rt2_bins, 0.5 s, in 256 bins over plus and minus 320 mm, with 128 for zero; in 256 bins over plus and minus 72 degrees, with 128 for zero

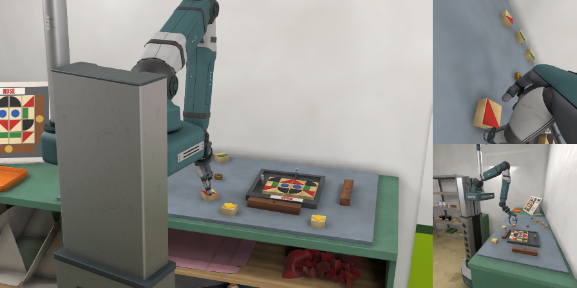R 456 79 51, 15 -23 -96, 85 52 0, 32, tips 15 14 124, 15 79 125, 6 43 74. Base. Camera -1081 -833 821, 82 47 -33, 51 -86 2

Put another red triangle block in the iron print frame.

0 127 129 121 97 109 166 184 128 130 128 128 126 128 128 128 128 128 128 128
